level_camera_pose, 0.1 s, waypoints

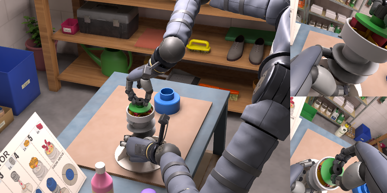R -44 815 1235, -1 100 0, -84 0 54, 20, tips 14 28 124, 24 63 125, 7 64 125, -10 42 56, -22 42 51. L -44 967 1229, 13 53 84, 99 0 -15, 59, tips 16 -11 124, 24 -85 125, 7 -85 125, -10 -43 56, -22 -42 51. Base. Camera 1040, -2 54 84, 100 4 0
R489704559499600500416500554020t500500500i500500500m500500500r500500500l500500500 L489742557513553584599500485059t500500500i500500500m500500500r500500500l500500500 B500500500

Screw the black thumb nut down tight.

R489704559499600500419500559006t502516496i498493498m500495498l501499501 L489742557513553584599500485045t500468493i498517498m499517496 B500500501
